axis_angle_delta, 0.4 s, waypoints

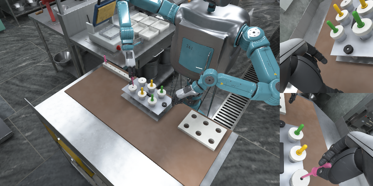R 466 -205 1072, 1 1 -100, 71 71 2, 4, tips 15 38 124, 21 56 125, 4 57 125. L 425 105 1003, 0 0 -100, -70 71 0, 46, tips 15 -5 125, 15 -88 126, 6 -43 74. Base. Camera 1056 378 1798, -51 -45 -73, -65 76 -2

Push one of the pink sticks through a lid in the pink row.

right position: 0.0 0.0 -0.5; rotation: -0.27 -0.96 0.00 3.6; gripper: 0.0; thumb: 0.0 0.6 -0.2; index: 0.0 -0.3 0.0; middle: 0.1 -0.3 -0.2
left position: 0.0 0.0 0.1; rotation: -0.92 -0.38 -0.02 0.7; gripper: 4.6; thumb: 0.0 0.0 0.0; index: 0.0 0.0 0.0; middle: 0.0 0.0 0.0
base: 0.0 0.0 -0.1
